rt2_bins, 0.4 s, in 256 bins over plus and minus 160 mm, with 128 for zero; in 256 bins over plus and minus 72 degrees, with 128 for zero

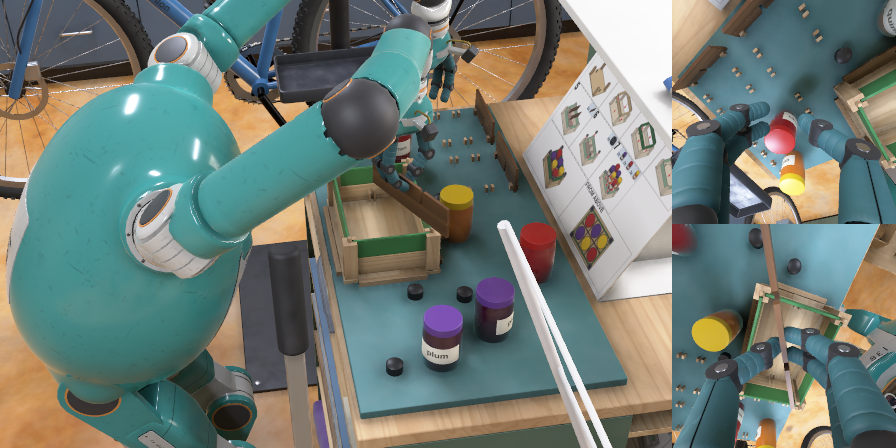R 409 -65 1057, -3 -8 -100, -93 -36 6, 0, tips 0 -9 145, 12 6 146, -12 8 146. L 507 177 1049, 7 11 -99, -62 -77 -13, 28, tips 0 23 146, 12 -22 146, -12 -22 147. Base. Camera 177 -1278 1935, 8 78 -62, 99 -13 -4

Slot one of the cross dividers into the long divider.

0 109 182 115 127 125 90 255 128 128 128 128 128 128 128 128 128 200 181 109 126 129 70 198 128 128 128 128 128 128 128 128 128 128 128 128
